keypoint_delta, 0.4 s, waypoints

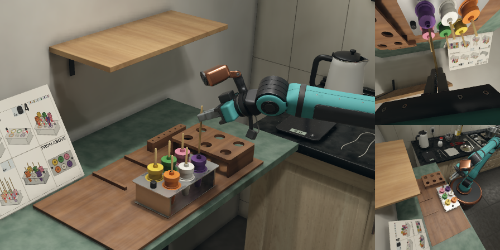R 76 739 1593, -78 48 40, -46 0 -89, 5. Camera 1885, 2 43 90, 100 -4 0

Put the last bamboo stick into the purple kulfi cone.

R501545500498500497502500505
